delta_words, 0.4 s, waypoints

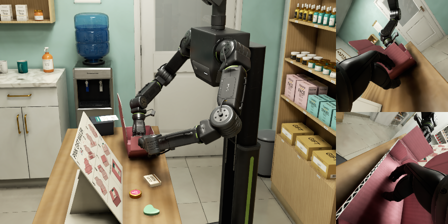R -126 753 1728, -8 100 -3, 18 -1 -98, 38, tips 13 14 104, 20 64 105, 5 64 105, -8 33 56, -18 33 50. L -79 697 1525, -14 87 48, 25 50 -83, 36, tips 13 -16 104, 20 -64 105, 5 -64 105, -9 -34 56, -18 -33 50. Base. Camera 768, 0 32 95, 100 -1 0

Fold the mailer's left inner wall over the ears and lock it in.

R right 1 down 12 away 2 tipaway 0 close 15t500506500i501497500m500500500r500500500l500500500 L left 22 up 8 away 66 tipaway 9 cw 4 tipleft 2 open 1t500501500i500500500m501499501r500501500l500500499 B500500500
